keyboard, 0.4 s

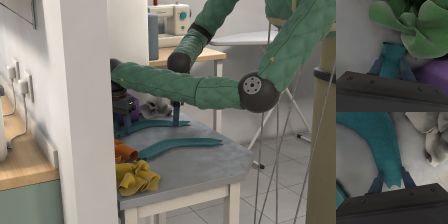R 19 545 1660, -7 100 0, 2 0 100, 46. L -166 544 1568, 8 99 11, -81 0 59, 45. Base. Camera 560, 0 30 96, 100 2 0

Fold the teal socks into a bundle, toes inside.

R> x13 L> x13
